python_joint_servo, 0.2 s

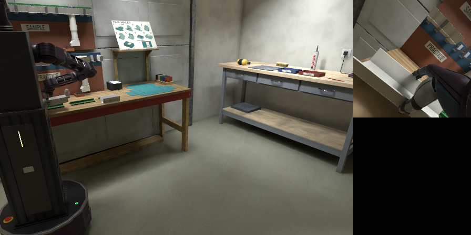R joints 56 48 -109 134 -11 -75 94, 381 -74 822, 25 7 -97, 93 25 26, 71, tips 13 3 106, 20 88 105, 5 85 106, -9 34 51, -18 33 46. Torso joints 670. Base. Camera -1419 -336 1301, 86 -35 -36, -38 -93 1
arm.servo_j([0.983, 0.831, -1.898, 2.331, -0.198, -1.307, 1.647])
arm.gripper.move(0.071)
arm.move_thumb(0.013, 0.003, 0.106)
arm.move_index(0.020, 0.088, 0.105)
arm.move_middle(0.005, 0.085, 0.106)
arm.move_ring(-0.009, 0.034, 0.051)
arm.move_little(-0.018, 0.033, 0.046)
torso.move(0.670)
base.move(0.000, 0.000, 0.000)

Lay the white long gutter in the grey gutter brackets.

arm.servo_j([1.139, 0.900, -1.862, 2.384, -0.020, -1.259, 1.594])
arm.gripper.move(0.056)
arm.move_thumb(0.014, 0.036, 0.104)
arm.move_index(0.019, 0.065, 0.108)
arm.move_middle(0.005, 0.061, 0.103)
arm.move_ring(-0.009, 0.034, 0.049)
arm.move_little(-0.018, 0.033, 0.044)
